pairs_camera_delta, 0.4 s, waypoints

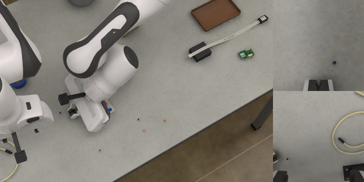R -319 117 1154, 2 46 89, -95 29 -13, 80. L -201 68 1329, -66 59 46, -45 -80 39, 4. Camera 1248, 2 -44 -90

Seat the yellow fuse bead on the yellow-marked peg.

L: position x=+31 y=-14 z=-17 rotation rx=+0.3 ry=-1.0 rz=-2.7 grip=+1
